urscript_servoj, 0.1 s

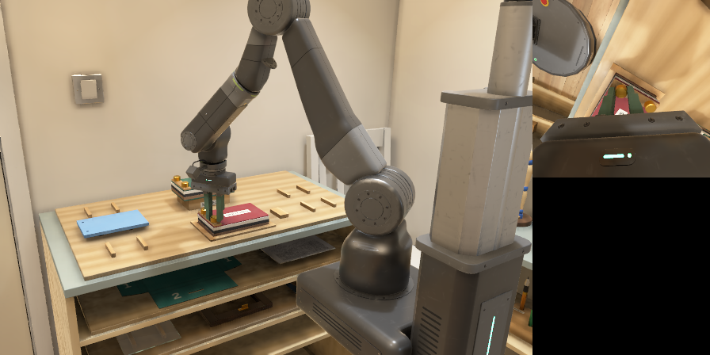R joints -31 40 96 0 45 85, 484 174 68, 0 0 -100, 81 59 0, 21. Torso joints 420. Base. Camera -579 654 550, 82 -49 -31, -51 -86 1
servoj([-0.5341, 0.6921, 1.6717, -0.0030, 0.7796, 1.4803])
rq_move(206)
set_torso([0.420])
set_base([0.000, 0.000, 0.0000])

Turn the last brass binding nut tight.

servoj([-0.5338, 0.6934, 1.6714, -0.0003, 0.7805, 2.0016])
rq_move(219)
set_base([0.000, 0.000, 0.0002])
